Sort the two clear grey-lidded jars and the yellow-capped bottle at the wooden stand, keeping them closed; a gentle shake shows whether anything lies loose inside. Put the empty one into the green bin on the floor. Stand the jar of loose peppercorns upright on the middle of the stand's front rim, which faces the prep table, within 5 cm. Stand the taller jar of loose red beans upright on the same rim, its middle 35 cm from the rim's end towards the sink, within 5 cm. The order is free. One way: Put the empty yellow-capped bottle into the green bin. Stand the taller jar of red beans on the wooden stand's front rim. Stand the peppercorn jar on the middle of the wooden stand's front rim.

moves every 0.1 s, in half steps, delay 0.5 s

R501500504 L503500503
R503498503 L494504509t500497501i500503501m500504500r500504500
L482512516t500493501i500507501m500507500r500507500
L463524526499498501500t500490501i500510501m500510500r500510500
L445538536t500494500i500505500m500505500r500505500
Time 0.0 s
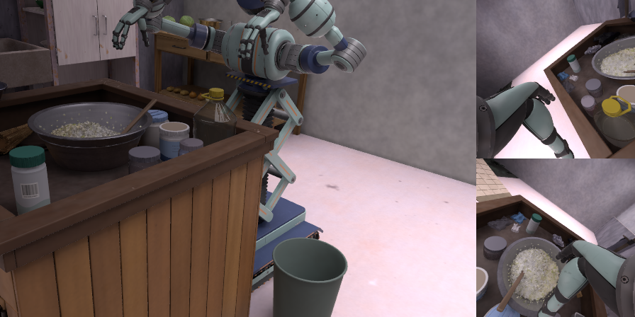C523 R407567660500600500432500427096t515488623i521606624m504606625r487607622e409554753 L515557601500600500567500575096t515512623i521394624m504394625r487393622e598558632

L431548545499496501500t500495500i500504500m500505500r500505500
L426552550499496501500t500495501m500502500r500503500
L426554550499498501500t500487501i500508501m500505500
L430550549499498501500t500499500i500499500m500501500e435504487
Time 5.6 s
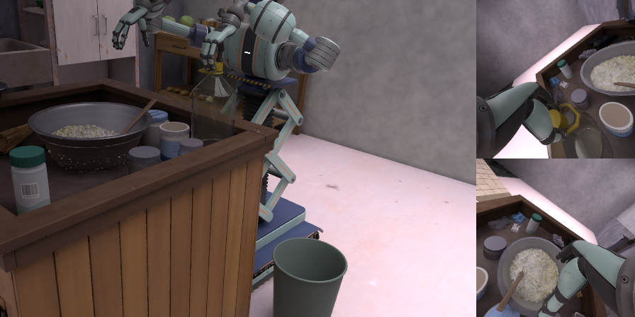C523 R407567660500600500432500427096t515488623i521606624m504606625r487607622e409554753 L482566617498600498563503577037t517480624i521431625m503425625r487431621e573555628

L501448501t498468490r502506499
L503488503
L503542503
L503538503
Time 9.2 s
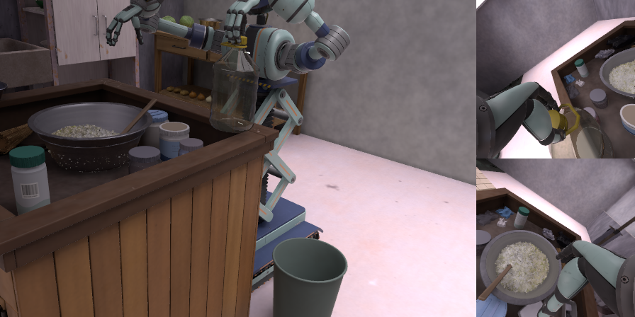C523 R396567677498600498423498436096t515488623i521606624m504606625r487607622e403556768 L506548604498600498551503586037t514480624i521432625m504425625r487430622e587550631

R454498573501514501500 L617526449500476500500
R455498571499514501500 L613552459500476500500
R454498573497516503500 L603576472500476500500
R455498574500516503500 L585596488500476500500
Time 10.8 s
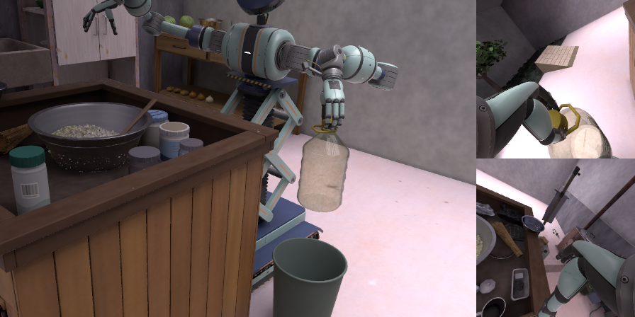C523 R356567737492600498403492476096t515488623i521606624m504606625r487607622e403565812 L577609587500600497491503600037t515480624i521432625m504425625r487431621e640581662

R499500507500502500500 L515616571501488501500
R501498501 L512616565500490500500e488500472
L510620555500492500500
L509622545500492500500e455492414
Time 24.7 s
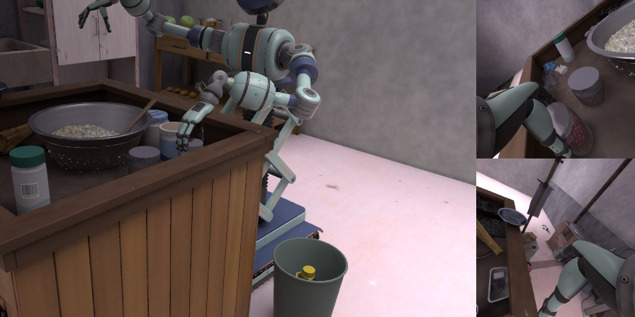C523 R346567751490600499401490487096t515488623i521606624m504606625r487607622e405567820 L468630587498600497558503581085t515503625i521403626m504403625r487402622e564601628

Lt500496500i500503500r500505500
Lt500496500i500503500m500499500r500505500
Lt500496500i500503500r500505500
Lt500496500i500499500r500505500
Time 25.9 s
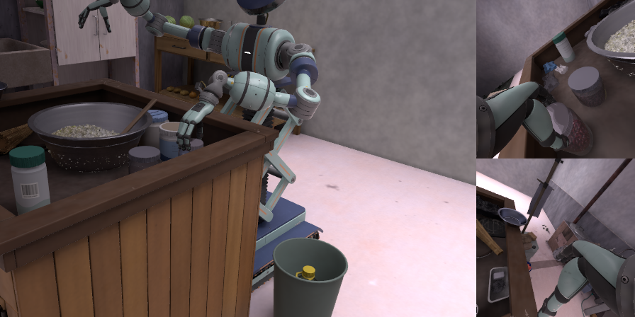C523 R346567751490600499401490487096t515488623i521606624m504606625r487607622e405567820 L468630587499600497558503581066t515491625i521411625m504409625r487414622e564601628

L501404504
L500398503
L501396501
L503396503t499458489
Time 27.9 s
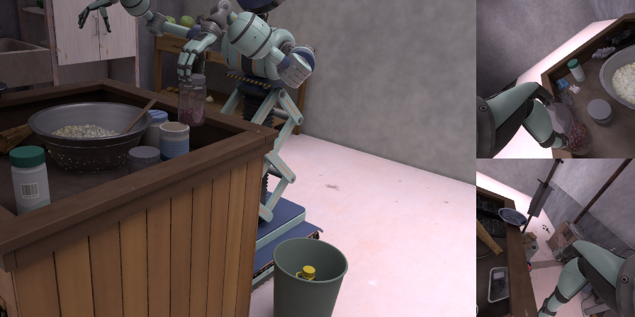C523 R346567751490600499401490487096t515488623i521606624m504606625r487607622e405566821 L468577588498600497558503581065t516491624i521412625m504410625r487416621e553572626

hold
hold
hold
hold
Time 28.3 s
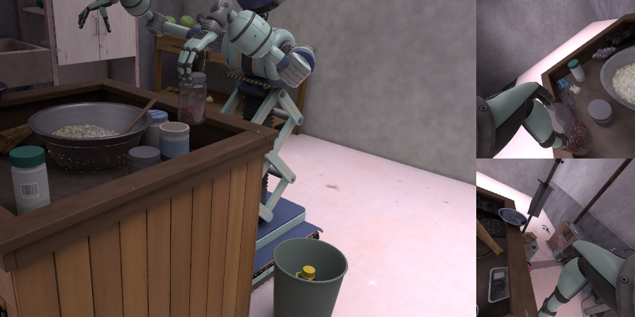C523 R346567751490600499401490487096t515488623i521606624m504606625r487607622e405566821 L468574587498600498558503581065t515491624i521412625m504410625r487416621e552572626

L501496507
hold
hold
hold
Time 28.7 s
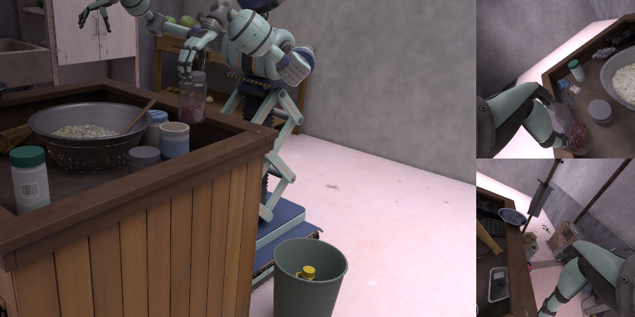C523 R346567751490600499401490487096t515488623i521606624m504606625r487607622e405566821 L468574587498600498558503581065t515491624i521412625m504410625r487416621e552571627

hold
hold
L496496518500504500500
L488496535500508500500
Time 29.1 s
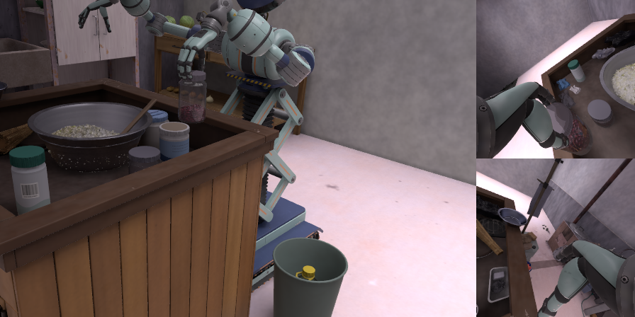C523 R346567751490600499401490487096t515488623i521606624m504606625r487607622e405566821 L468574588498600497558503581065t515491624i521412625m504410625r487416621e552571627

L477498558500514500500
L470498577500518500500e470506507
L464498591500522500500e466504509
L461498597500524500500e462506510
L459496599500524500500e458500512
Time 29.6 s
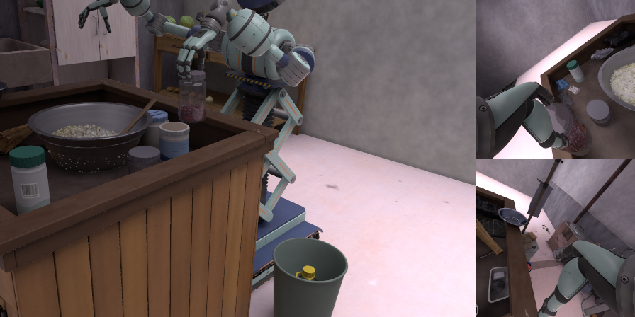C523 R346567751490600499401490487096t515488623i521606624m504606625r487607622e405566821 L467574591498600497561503580065t515491624i521412625m504410625r487416621e551571627

L460496598500524500500e452504515
L460496598500524500500e446506518
L459498599503526500500t499458490m501514499e448506519
L459496599503526500500
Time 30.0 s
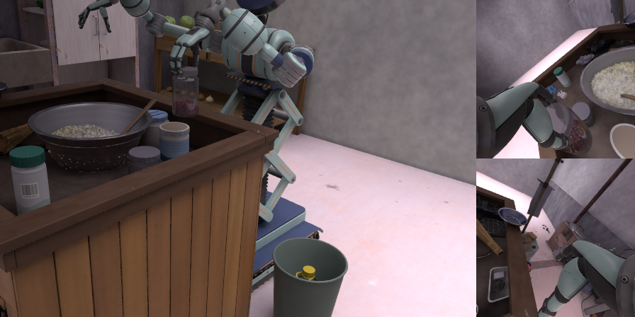C523 R346567751490600499401490487096t515488623i521606624m504606625r487607622e405567820 L458574609498600497572503569065t515491624i521412625m504410625r487416621e547572628

L461500599500524500500
L461498599500524500500
L460496598500524500500
L459496599500524500500t502457489
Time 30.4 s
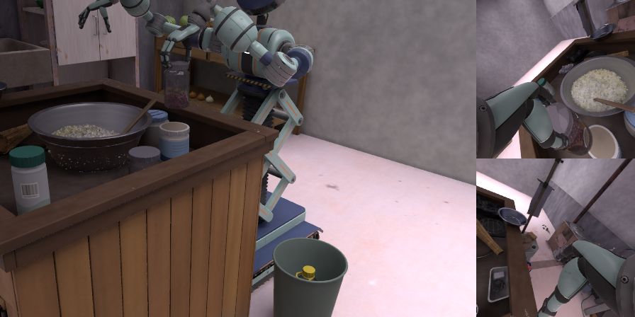C523 R346567751490600499401490487096t515488623i521606624m504606625r487607622e405567820 L450574627498600498582503557065t515491624i521412625m504410625r487416621e540573630

L459498599500524500500e454486530
L460498598501524501500e461476529
L461496597501524501500e455482534
L461498597500524500500
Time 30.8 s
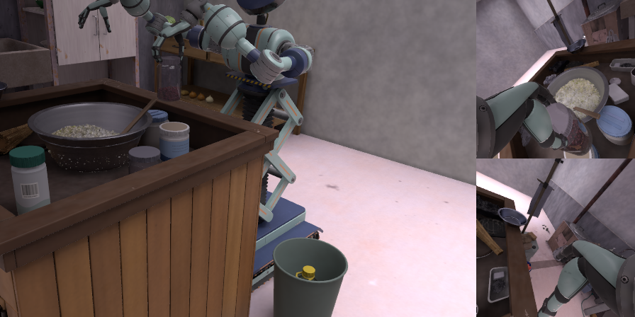C523 R346567751490600499401490487096t515488623i521606624m504606625r487607622e405567820 L440574650498600499592503538065t514491624i521412625m504410625r487415621e527572636

L460500598500524500500
L457496598501524501500
L460498598500524500500t503458489e455488549
L460498598500524500500e465464547
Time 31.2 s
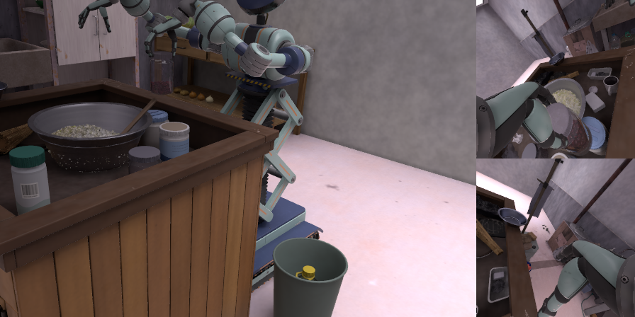C523 R346567751490600499401490487096t515488623i521606624m504606625r487607622e405567820 L431574669497600499597503523065t514491624i521412625m504410625r487415621e520568640

L461500597499524501500e471454547
L463508595500524503500e476452547
L464524588501522501500e476466547
L472546565501516501500e483478534
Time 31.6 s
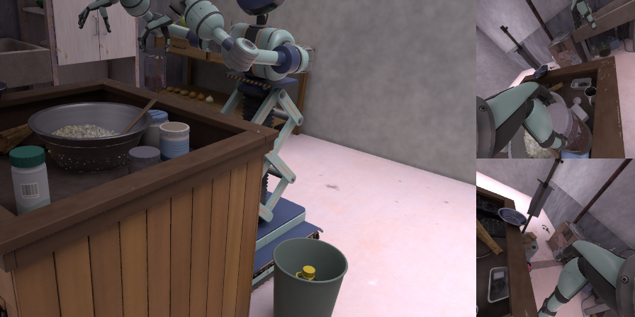C523 R346567751490600499401490487096t515488623i521606624m504606625r487607622e405567820 L422574690498600500600502505065t514491624i521412625m504410625r487415621e509566650

L483564543501510501500e493488516
L495560520501506501500e497500503
L501544507e499512496
L504532501
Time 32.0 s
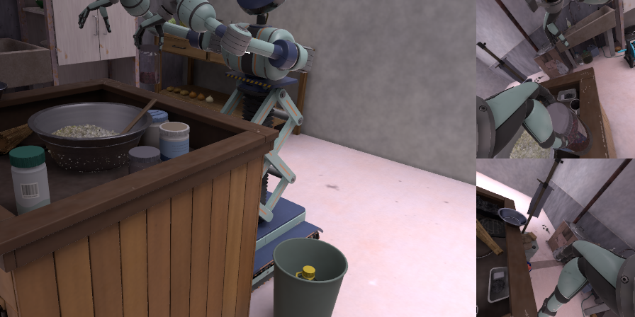C523 R346567751490600499401490487096t515488623i521606624m504606625r487607622e405567820 L413576710497600500599503487065t514491624i521412625m504410625r487415621e502555661

L504524501
L504514501t503457490
hold
L503514500500500497500
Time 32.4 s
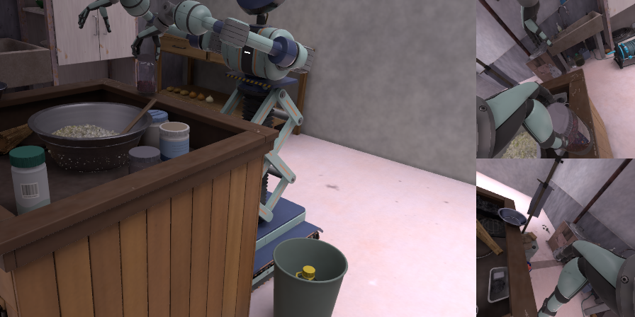C523 R346567751490600499401490487096t515488623i521606624m504606625r487607622e405567820 L409588718497600500598503480065t515491624i521412625m504410625r487415621e501550666

hold
L504516501t503462492i499520499m501511499r501506500
Lt502468496i499513500m501509499
Lt503495502i499494498m501496498r500497500
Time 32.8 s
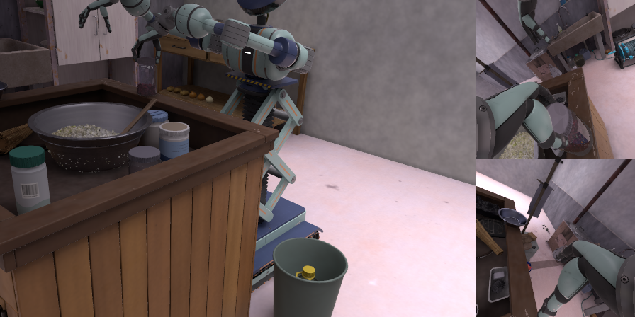C523 R347566751490599499401490487096t515488623i521606624m504606625r487607622e405567820 L409591718496600501598504480065t515491624i521412625m504410625r487415621e501551665

Lt502522498i499473491m500481494r500480496
Lt505541485i500462483m500468488r500467490
Lt501541482m499468486r501465487
L501498501t498524486
Lt496510491i500494496m500490494r501488494
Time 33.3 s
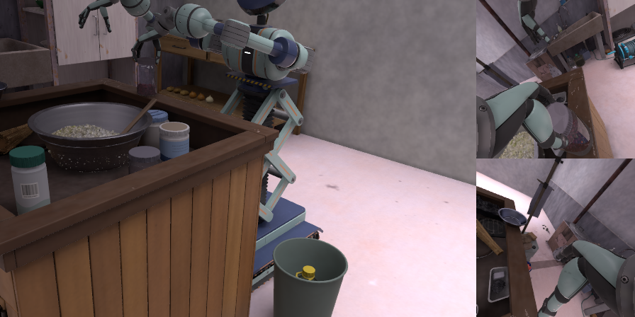C523 R347566751490599499401490487096t515488623i521606624m504606625r487607622e405567820 L409591718496600501598504480067t515491625i521410625m504408625r487414621e501551665

Lr500492495
L501496501t499498502i500500501m500501502r500500501
L501482501t500493506i500505504m500505504r500505504
L503462500t500491507m500505504r500505504e501482507
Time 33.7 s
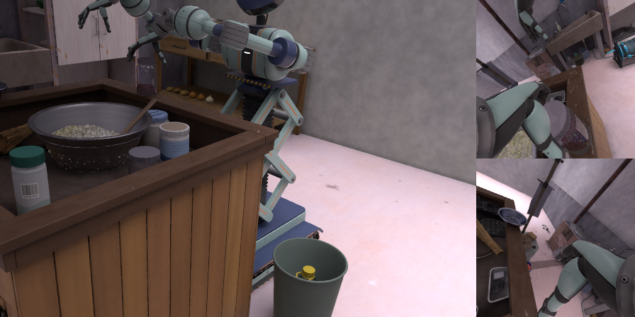C523 R346567751490600499401490487096t515488623i521606624m504606625r487607622e405567820 L409593718497600501598503480096t518531612i521374610m504376612r487380611e501552665

L504436493500498500500t500496503i500505504m500505504r500505504e509460511
L508420480500494500500t500498501i500504504m500505504r500504503e513462507
L514438446500488500500i500504503m500505504
L516466412500480500500i500504503
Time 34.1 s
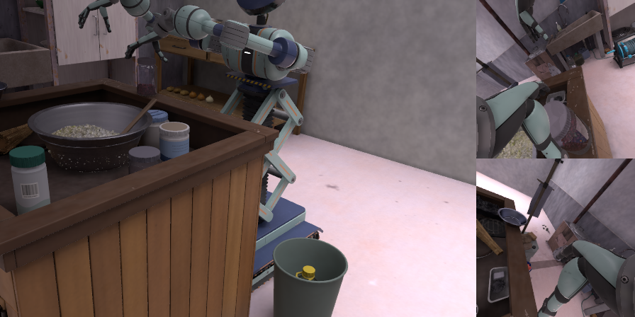C523 R346567751490600499401490487096t515488623i521606624m504606625r487607622e405567820 L409592718497600501598503480096t515534609i521371608m504371610r488372607e501552665

L519486395500476500500t500498501
L522500392500476500500
L522508395500478500500
L520512397499478499500t500499501
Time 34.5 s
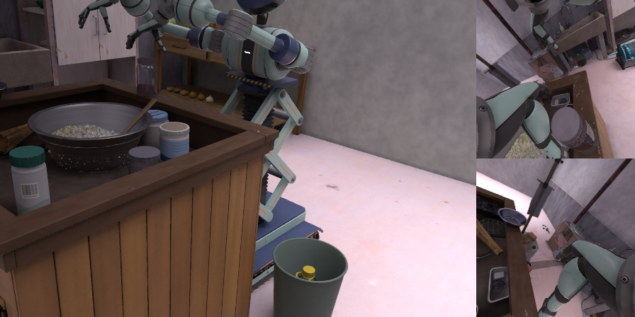C523 R346567752490600499401490487096t515488623i521606624m504606625r487607622e405567820 L410579715497600501598503483096t515528613i521378614m504378615r488379613e504543667

L519520395499478499500
L519524395500476500500t500501500
L519528395499476501500t500499500i500503501m500501500
L519530398499478501500t499500500i501500500m500499500
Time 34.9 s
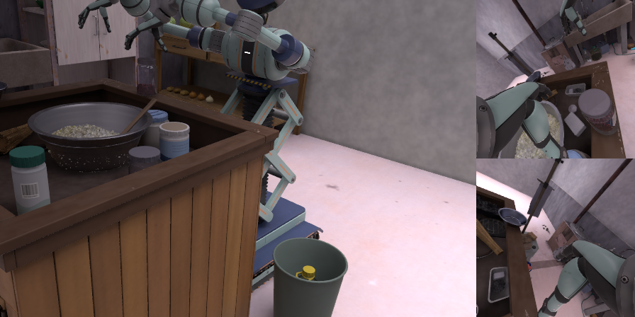C523 R346567751490600499401490487096t515488623i521606624m504606625r487607622e405567820 L413577692497600501600503500096t515527614i521381616m504381617r488380613e512542657

L520530399500478500500t500499500i500499500
L520528399500478500500t500501500m500499500e515526479
L519530398499478499500
L519528398497478500500
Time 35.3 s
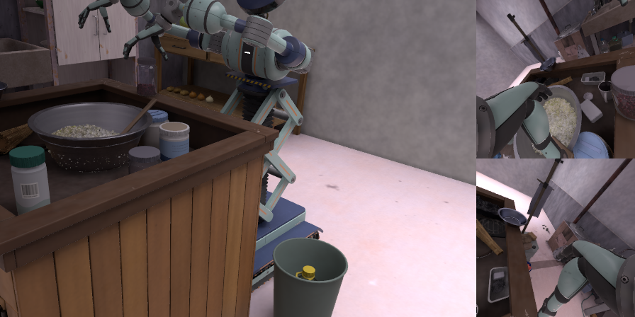C523 R346567751490600499401490487096t515488623i521606624m504606625r487607622e405567820 L417581668497600500598503517096t515526615i521381616m504381617r488380613e520545648

L520530399499478501500
L519530398500476500500
L517530399500476500500
L519534401500478500500e487532499
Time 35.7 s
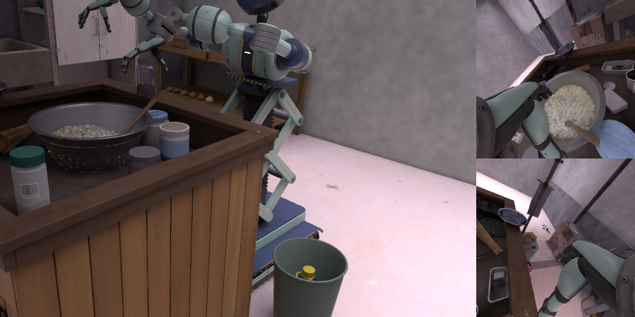C523 R346567751490600499401490487096t515488623i521606624m504606625r487607622e405567820 L421589643497600499594503535096t515526615i521380616m504380617r488380613e528550640

L519540404499480501500e483532500
L519548409499480501500
L519560415500480500500
L518568422500482500500
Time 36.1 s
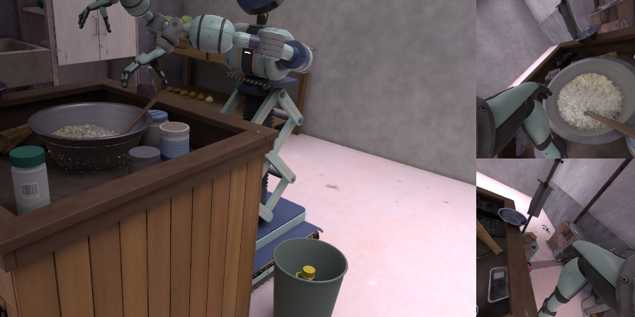C523 R346567751490600499401490487096t515488623i521606624m504606625r487607622e405567820 L425596620498600499586503551096t515526615i521380616m504380617r488380613e531556636

L516572435497484500500
L514570449497488500500
L510556465499492501500
L508536480499494501500
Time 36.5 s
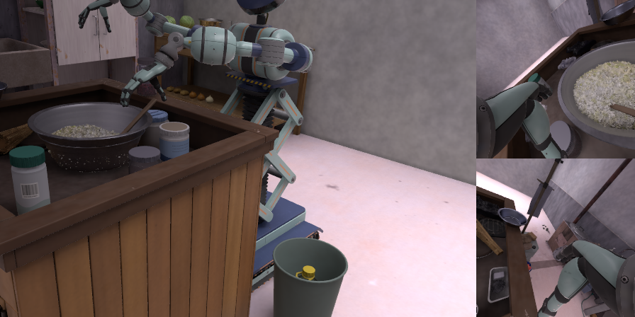C523 R346567751490600499401490487096t515488623i521606624m504606625r487607622e405567820 L428607599498600499577502563096t515526615i521380616m504380617r488380613e531562635

L507516493
hold
hold
hold
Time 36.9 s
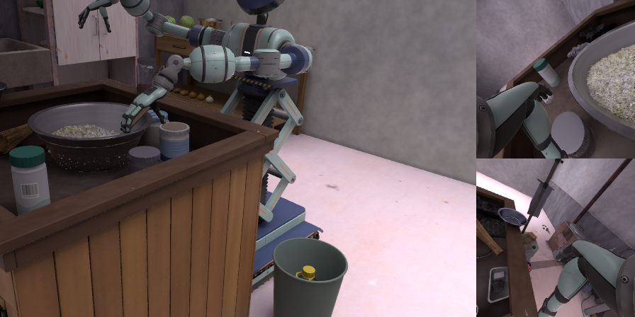C523 R346567751490600499401490487096t515488623i521606624m504606625r487607622e405567820 L431621587499600498571502570096t515526615i521380616m504380617r488380613e529569635

L506498506
L506500506t500498501i500503502m500503501r500501501
L506508506t500495503i500506504m500506504r500504503
L504520507r499505503
L503538506r499504503
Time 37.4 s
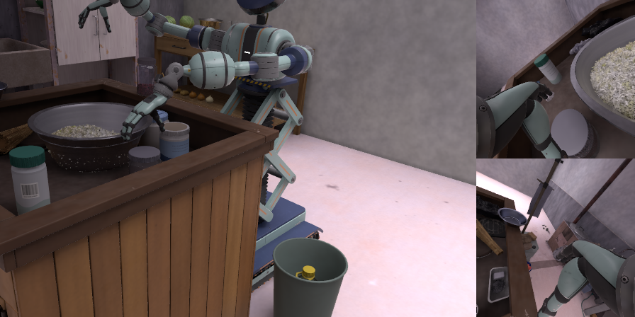C523 R346567751490600499401490487096t515488623i521606624m504606625r487607622e405567820 L431624585498600498570503571096t515526615i521380616m504380617r488380613e528572635

L503548506t500498501
Re493496479 L506548506i500501500m500501500r500501501e468534519
L504542507t500498500i500503501m500502500
L504530507t500503499i501500500m499500500
L506522508500500500500t500501500i501500500m500500501
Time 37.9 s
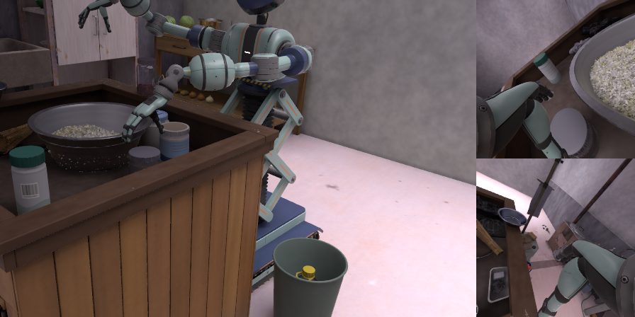C523 R346567751490600499401490487096t515488623i521606624m504606625r487607622e405567820 L431628585498600498570503571096t515522618i521386620m504385621r488384616e528575635

L506512506i500498499m500499500
hold
Lt500499500
hold
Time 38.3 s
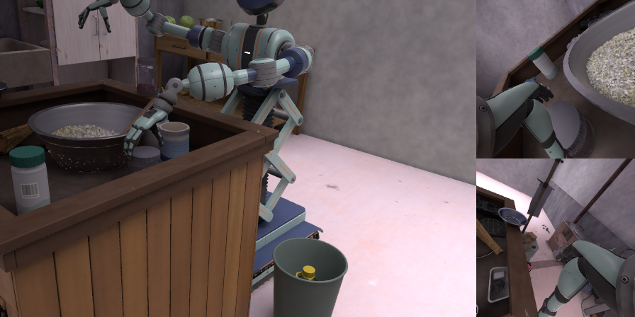C523 R346567751490600499401490487096t515488623i521606624m504606625r487607622e405566820 L430638585498600498570503571096t515519619i521388620m504387621r487385617e527579636

hold
hold
L507496504
hold
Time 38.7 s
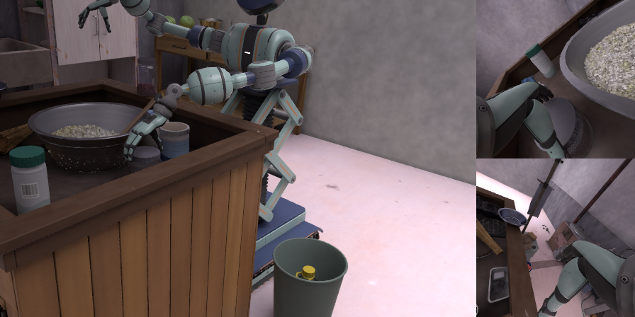C523 R346567751490600499401490487096t515488623i521606624m504606625r487607622e405566820 L430641585498600498570503571096t515520619i521386619m504386621r487385617e526580636

L507496504
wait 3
Lt500497502i500503502m500504502r500504502
Lt500495503i500505503m500505503r500505503
Li500505503m500505503r500505503
